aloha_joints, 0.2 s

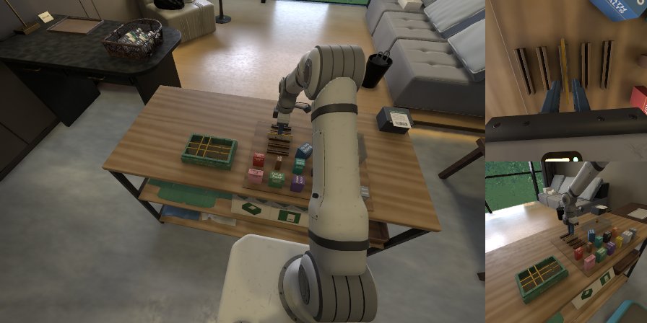R joints -11 52 83 0 45 101, 675 117 81, 0 1 -100, -100 1 0, 18. Torso joints 549. Base. Camera -5 163 770, 56 11 -82, 19 -98 0
[-0.186, 0.900, 1.453, 0.007, 0.787, 1.763, 0.17, 0.549, 0.000, 0.000, 0.000]

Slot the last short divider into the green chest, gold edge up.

[-0.186, 0.922, 1.450, 0.007, 0.769, 1.762, 0.17, 0.549, 0.000, 0.000, 0.000]
